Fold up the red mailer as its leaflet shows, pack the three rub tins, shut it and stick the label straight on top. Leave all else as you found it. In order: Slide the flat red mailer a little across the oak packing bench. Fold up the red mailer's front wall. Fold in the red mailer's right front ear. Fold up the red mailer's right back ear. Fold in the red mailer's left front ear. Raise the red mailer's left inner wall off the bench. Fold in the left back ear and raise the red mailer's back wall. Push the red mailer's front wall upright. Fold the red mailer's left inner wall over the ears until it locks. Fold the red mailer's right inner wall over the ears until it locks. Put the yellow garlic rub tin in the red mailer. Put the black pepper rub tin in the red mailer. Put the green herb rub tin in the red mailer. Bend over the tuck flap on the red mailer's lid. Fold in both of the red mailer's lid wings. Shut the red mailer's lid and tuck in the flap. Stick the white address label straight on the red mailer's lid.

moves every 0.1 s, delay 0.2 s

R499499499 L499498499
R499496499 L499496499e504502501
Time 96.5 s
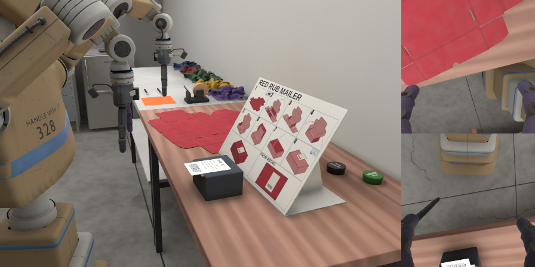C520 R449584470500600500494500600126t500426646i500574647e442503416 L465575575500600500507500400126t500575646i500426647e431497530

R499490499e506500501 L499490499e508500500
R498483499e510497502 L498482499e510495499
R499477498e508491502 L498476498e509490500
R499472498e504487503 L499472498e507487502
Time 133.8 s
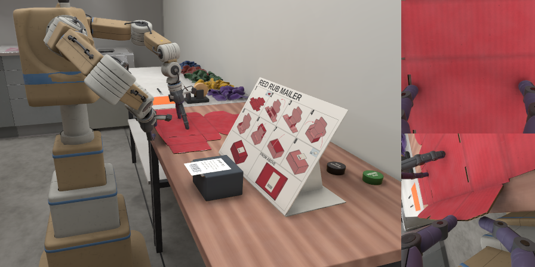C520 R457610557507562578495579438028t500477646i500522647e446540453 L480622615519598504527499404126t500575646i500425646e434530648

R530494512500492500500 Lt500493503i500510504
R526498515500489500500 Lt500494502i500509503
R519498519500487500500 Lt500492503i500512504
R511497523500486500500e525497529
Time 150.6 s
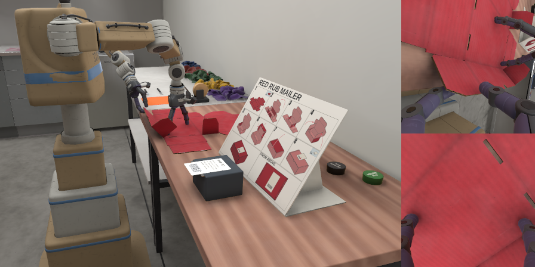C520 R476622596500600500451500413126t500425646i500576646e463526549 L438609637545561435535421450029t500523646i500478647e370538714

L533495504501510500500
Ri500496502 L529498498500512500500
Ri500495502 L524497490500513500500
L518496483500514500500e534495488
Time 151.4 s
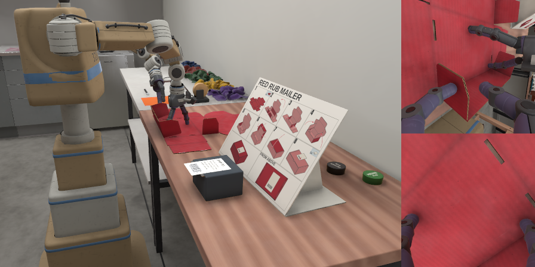C520 R476622596500600501451501413126t500426646i500577645e463526549 L456604629521561424516421441029t500523646i500477647e396536706

Rt500509503i500485505 L482499471500508500500
Rt500508503i500485505 L481504474500504500500i500502499
Ri500486505 L483507480
Ri500485505 L488507486
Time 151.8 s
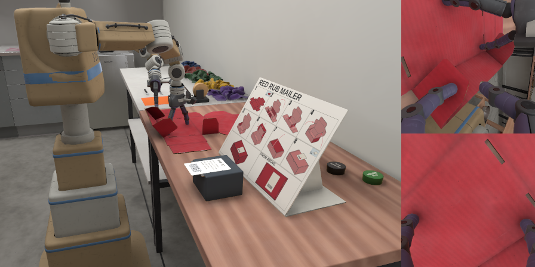C520 R476622596501600501451501413126t500426646i500578645e463526549 L449604617510562422508421439028t500523646i500478647e401537703

Rt500509503i500484505 L500500498
Rt500510503 L511492510500499500500
Rt500511504i500481506 L514489521500497500500i500499500
Rt500514504i500477507 L511491527500494500500i500499501
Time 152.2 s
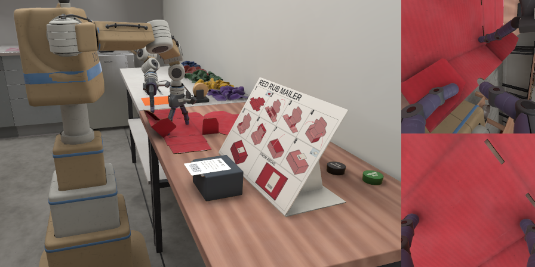C520 R476622596501600501451501413126t500426646i500578645e463526549 L448605616510561422508421439027t500523646i500480646e401538703

Rt500515505i500474508 L504495525500491500500
Rt500516505i500473508 L498498519500490500500i500499501
L495500516500490500500
Rt500515504i500475507 L494500517500491500500
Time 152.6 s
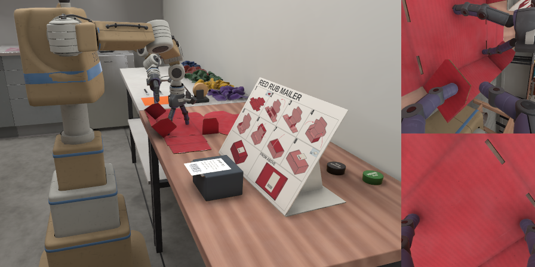C520 R476622596501600501451501413126t500427647i500577645e463526549 L451603627519561423515421441028t500523646i500478647e394536708

L495499526502495500500
Rt500513504i500478507 L496499536505498501500
Rt500512504i500479507 L501500540510500502500
Ri500480506 L507502539515501502500
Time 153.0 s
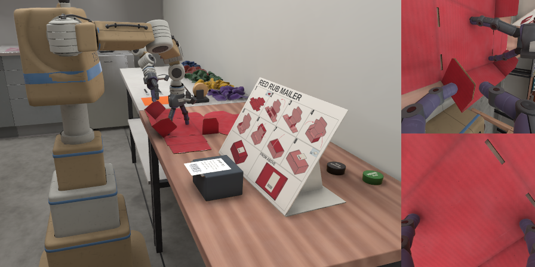C520 R476622596501600501451501413126t500427647i500577645e463526549 L449603639526564428521423440028t500523646i500478647e385534712

Rt500511503i500481506 L512503538517502503500
R498510496t500510503i500483506 L514504536518502503500e518482494
Rt500509503 L515504537519502503500
Ri500484505 L515506535519501503500
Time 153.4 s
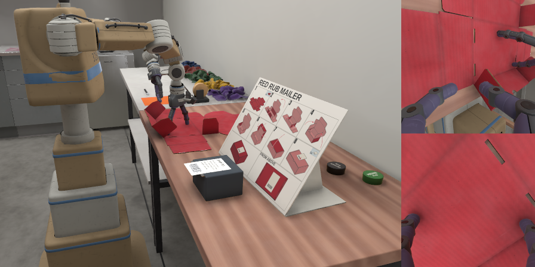C520 R476622596501600501451501413126t500427646i500577645e463526549 L453605656522579443522439423028t500523646i500478647e389527711

Rt500508503i500485505 L512515528518501503500
Rt500507503i500487505 L509522520517501503500
Rt500508503i500486505 L505516510512501502500
Rt500509503i500484505
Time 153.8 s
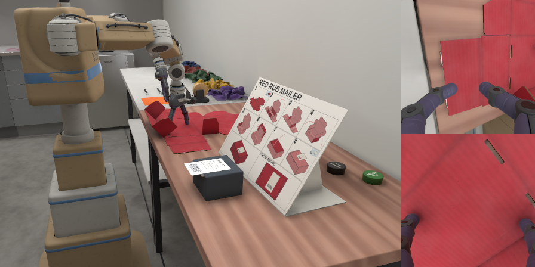C520 R476622596501600501451501413126t500426647i500577645e463526549 L459612670518592465522462410028t500523646i500478647e398524707

Rt500510503
hold
Rt500512503i500480506 L500500499
Rt500513504i500479507 L500507498
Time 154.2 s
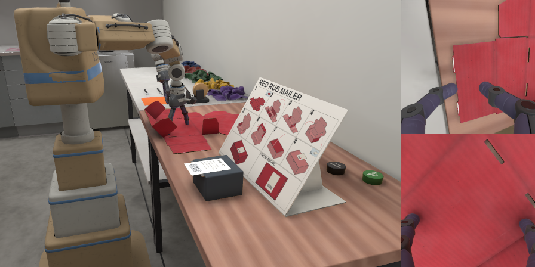C520 R476622596501600501451501413126t500427647i500577645e463526549 L459613671517594469522466409028t500523646i500478647e400524706

Ri500478507 L500513498
Rt500512504i500479506 L500514498
Rt500511504i500481506 L500512497
Rt500510503i500483505 L501506493
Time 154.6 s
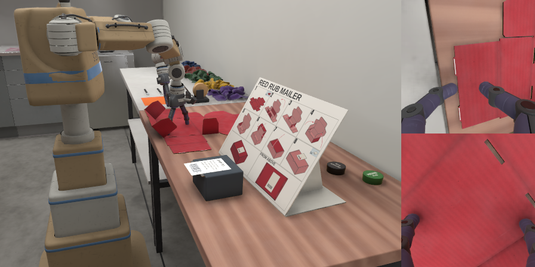C520 R476622596501600501451501413126t500427646i500577645e463526549 L459618671517594469522466409028t500523646i500478647e401527705

L502501489
L502500489i500499500
Rt500512504i500480506 L502500491i500499500
Rt500514504i500477507 L501499492
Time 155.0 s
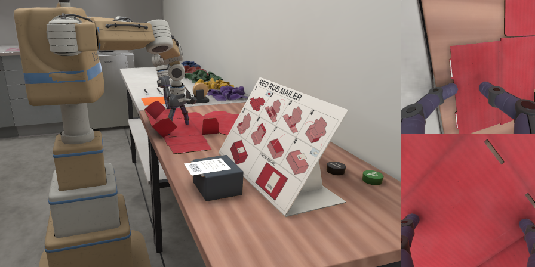C520 R476622596501600501451501413126t500426646i500577645e463526549 L460620668517594470522467408030t500523646i500476646e402528704

Rt500515504i500476507 L501497493i500503500
L501494493502500500500i500506500
L501491493505500501500i500508500
Rt500514504i500476507 L502487492509499503500i500510499
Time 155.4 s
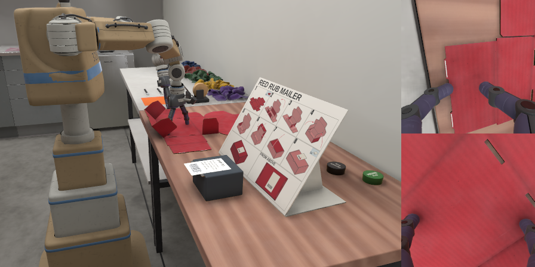C520 R476622596501600501451501413126t500427646i500577645e463526549 L460619667517594472523468408035t500523646i500471647e403527703

L502485490513499504500i500512498
Rt500513504i500478507 L503485487516499504500i500513497
L504485485518499505500i500515497
Rt500512504i500479507 L505485482518499505500i500517496
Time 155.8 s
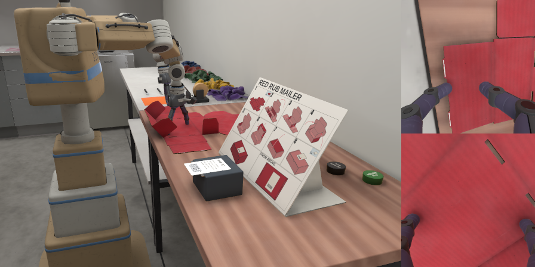C520 R476622596501600501451501413126t500427646i500577645e463526549 L461614665512599490525487404036t500523646i500470649e411522697

L505487481517498504500i500518495e532483457
Rt500511504i500481506 L505490482515498504500i500520494e528485455
Rt500510503i500483505 L504492484512499503500i500521494e521493462
Rt500509503i500484505 L500498496500500500500i500522494
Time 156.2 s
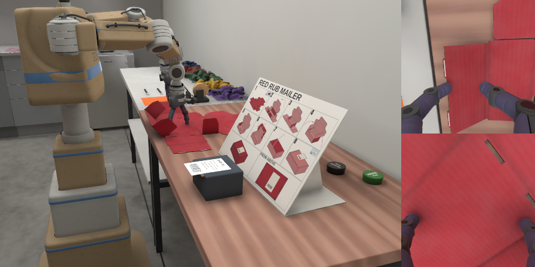C520 R476622596501600501451501413126t500427646i500577645e463526549 L463609660505599516528514405036t500523646i500471648e425515679

Rt500509503i500485505 L496503509488501497500i500522493
R498510498499500500500t500511504i500482506 L493506519483502495500i500522493
Rt500512504i500480506 L493507521481502494500i500520493
Rt500512504 L493509521480502494500
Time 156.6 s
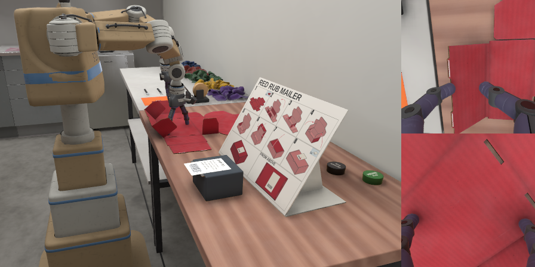C520 R476622596501600501451501413126t500426646i500576645e463526549 L462609663507600507527505404026t500523646i500480646e420515687

Ri500480506 L493511520481502495500i500510497
R498510496 L494516518481501495500i500502500
L496517513483501495500i500489504
L497511507489501496500i500486505
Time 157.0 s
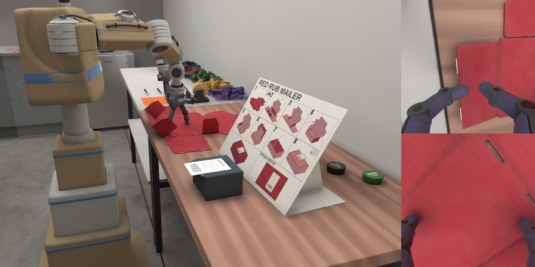C520 R476622596501600501451501413126t500427647i500576645e463526549 L459615671514597478524475406013t500523646i500493641e404522703

Li500488504
hold
hold
L493503494493501498500
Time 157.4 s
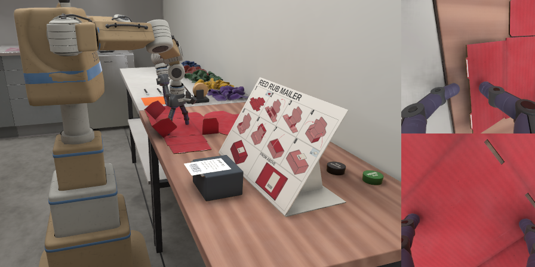C520 R476622596501600501451501413126t500427647i500576645e463526549 L459618673517593469522465409027t500523646i500479647e399526706

Rt500513504i500479507 L488506490486501496500
L492503489488501497500
L500497488492501498500
Rt500511504i500481506 L503490488491501497500
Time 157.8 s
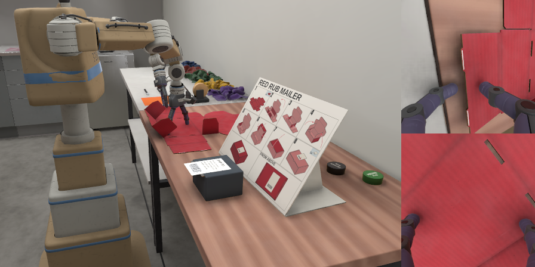C520 R476622596501600501451501413126t500427647i500576645e463526549 L456620670520588456519453414027t500523646i500479647e394529708

Rt500509503i500483505 L503483490489501497500i500499500
Rt500508502i500486504 L502481490487501496500
Rt500507502i500487504 L502481489487501496500
Rt500509503i500485505 L503475484492500498500
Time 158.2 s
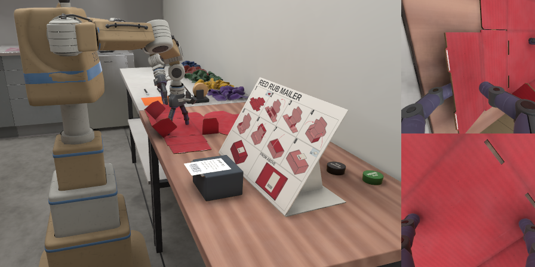C520 R476622596501600501451501413126t500427646i500576645e463526549 L457614665523579443515439422029t500523646i500477647e392530710

Rt500512504i500480506 L506468478
Rt500513504i500478507 L507464473i500502499
Ri500477507 L508463470
Rt500514504 L509467466502500501500i500503499
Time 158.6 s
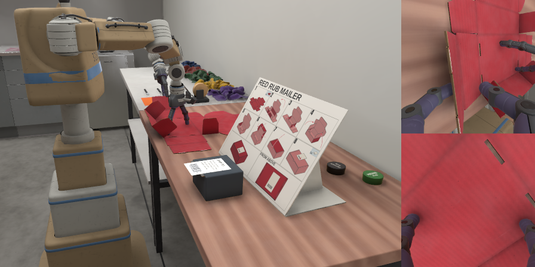C520 R476622596501600501451501413126t500427646i500576645e463526549 L459601656524574438514434427030t500523646i500476647e391527710

Rt500513504 L510472462503500501500i500503500
Ri500479506 L511478458504500501500i500503500e526485487
L512484456505500501500i500504500
Rt500512504i500480506 L512492454504500501500
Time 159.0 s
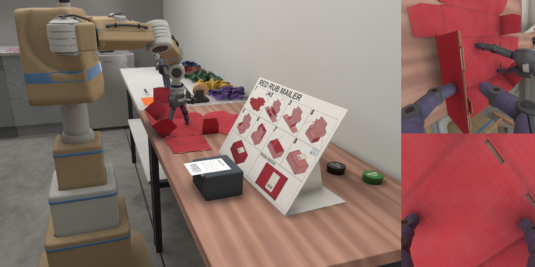C520 R476622596501600501451501413126t500427646i500576645e463526549 L464590641524577441515437424030t500523646i500477647e399521706

L511497459503500501500i500503499
L501499493500500500500
L491500530497500499500
L485506548495500499500
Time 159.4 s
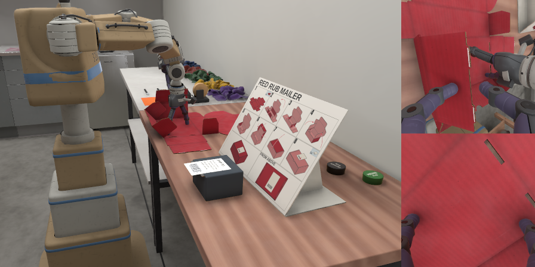C520 R476622596500600501451501413126t500426646i500576645e463526550 L467588628522580444516441421027t500523646i500480646e408519700

Rt500513504i500479506 L485514548495500499500
L488522544496501498500i500499500
L489525540496501499500
L489512541i500498501
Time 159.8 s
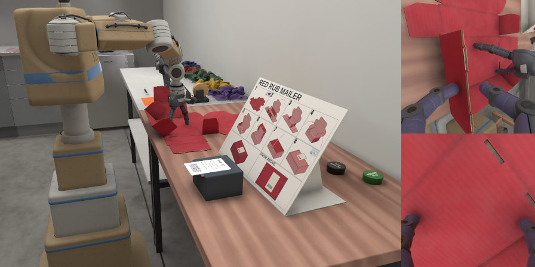C520 R476622596501600501451501413126t500427646i500576645e463526549 L462593648524575439514435426027t500523646i500480646e394523709

L493495542
L509489536503500500500
L527492528506499501500
Ri500478507 L540496518508499502500
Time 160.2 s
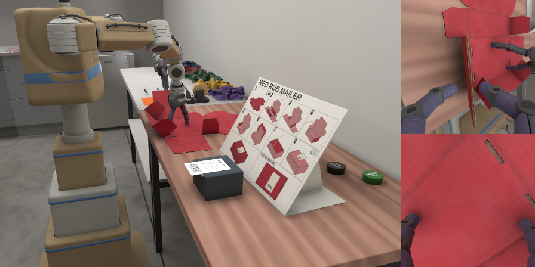C520 R476622596501600501451501413126t500427646i500576645e463526549 L460595666524575438514434426028t500523646i500478647e390523711

L545500510509499502500
L545508501510499502500
L542517492510499502500
Rt500511504i500481506 L533526481510499502500
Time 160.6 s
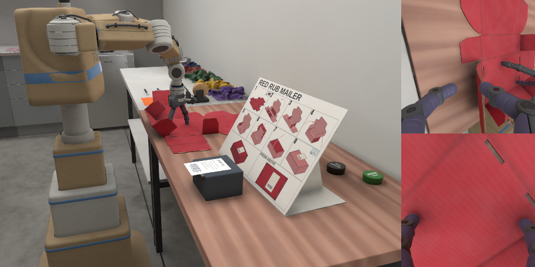C520 R476622596501600501451501413126t500427646i500576645e463526549 L478596672522582447517443419029t500523646i500478647e408520699

Rt500509503i500484505 L523530471510499501500
Rt500508503i500485505 L512531464508499500500
Ri500486505 L504528463505499500500
L501517475503499500500
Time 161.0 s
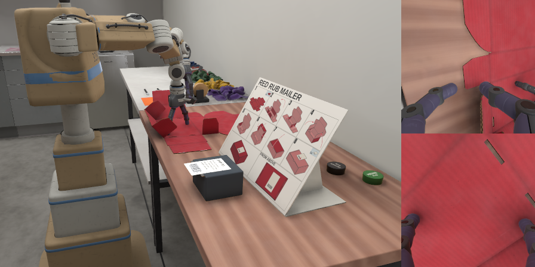C520 R476622596501600501451501413126t500427647i500576645e463526549 L489608662521588458519454413029t500523646i500478647e421526686

hold
hold
L499499499
L499500499
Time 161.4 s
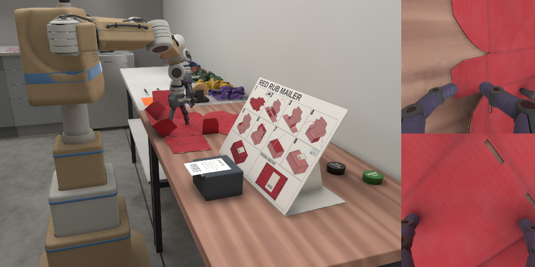C520 R476622596501600501451501413126t500427647i500576645e463526549 L489613656521589460519456412029t500523646i500478647e422528684

L500507498
L500514498
L500515498
L499512497
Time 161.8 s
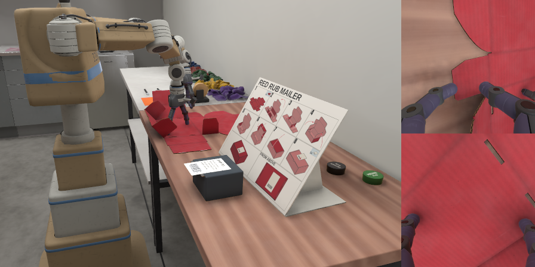C520 R476622596501600501451501413126t500427647i500576645e463526549 L489616656521589460519456412029t500523646i500478647e422530683

L501505494
L502501491
L502500490i500499500
L502500490
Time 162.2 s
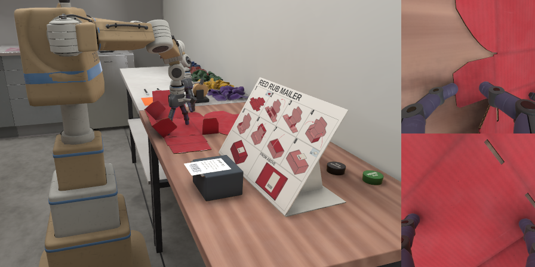C520 R476622596501600501451501413126t500427647i500576645e463526549 L489620655521589460520457412029t500523646i500478646e423532681

L501499491
L501498492i500504500
L501495493501500499500i500507500
L500490492504500499500i500509500
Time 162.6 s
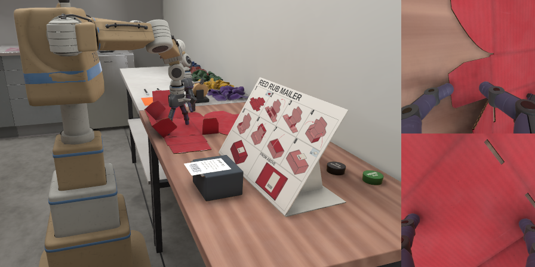C520 R476622596501600501451501413126t500427647i500576645e463526549 L490619654521590461520457412034t500523646i500472647e424532681

L500486491510499498500i500511499
L500483488515498497500i500514498
L501482485517498496500i500515497
L502484483518497497500i500516496
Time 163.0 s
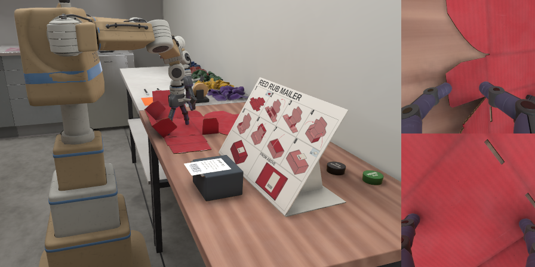C520 R476622596501600501451501413126t500427647i500577645e463526549 L490614652524594475521470407036t500523646i500470649e424526681

L503487482517496497500i500518496
L503489481516496497500i500518495
L503492483512498498500i500519495
L502495487505499499500i500520494
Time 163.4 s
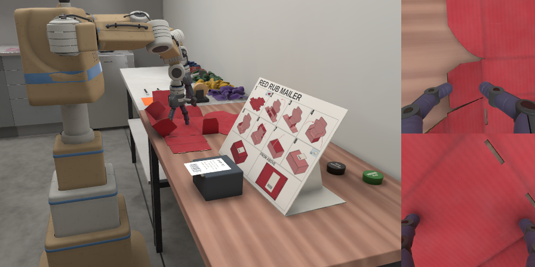C520 R476622596501600501451501413126t500427647i500576645e463526549 L491609647529596502525495403035t500523646i500472648e429520671

L500500495498500500500i500520494
L498504503492502501500i500520494
L497507506488503501500i500519495
Rt500507502i500487504 L497507506487503501500i500518495
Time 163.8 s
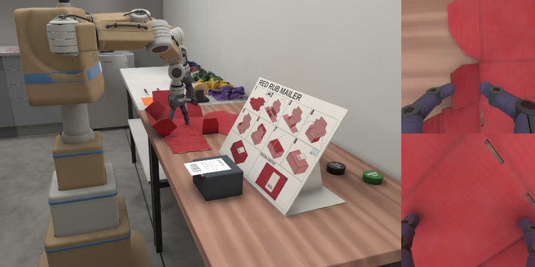C520 R476622596501600501451501413126t500427647i500576645e463526550 L491607647529596504526496403029t500523646i500477646e430519670

L497507506488503502500
L497507507488503502500i500516496
Rt500509503i500484506 L497507507488503502500
Rt500512504i500480507 L497507508489503501500i500511497
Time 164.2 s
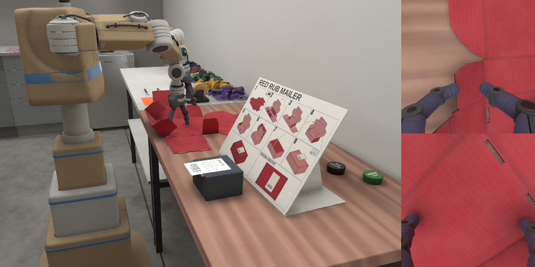C520 R476622596501600501451501413126t500427646i500577645e463526549 L490610651526596487522481404024t500523646i500482645e425522679

Rt500513504i500478507 L497508508489502501500i500509498
Rt500512504i500480506 L497509507489502502500i500505499
Rt500509503i500483505 L498509507489502502500i500502500
Rt500508503i500486505 L498509507490501501500i500499501
